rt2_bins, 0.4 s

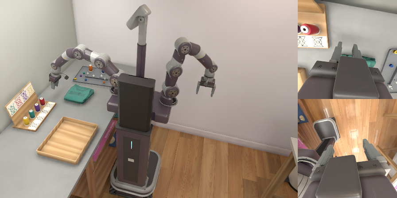R 169 -426 280, 0 0 -100, 0 -100 0, 94. L 96 745 112, 1 26 -97, 100 -6 -1, 34. Base. Camera -1285 -294 1316, 76 14 -63, 24 -97 7

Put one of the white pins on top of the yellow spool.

0 128 128 128 128 128 128 0 204 107 128 135 126 92 162 128 128 128
